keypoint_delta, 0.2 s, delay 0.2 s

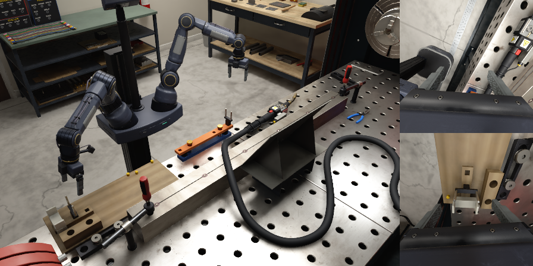R -544 938 938, -15 98 -16, 75 1 -66, 107. L 207 888 1781, 0 100 0, 87 0 -50, 92. Base. Camera 1988, -1 59 81, 100 2 0

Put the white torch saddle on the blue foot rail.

R434517437507501520488499488 L500500500500501500500500500 B500500500
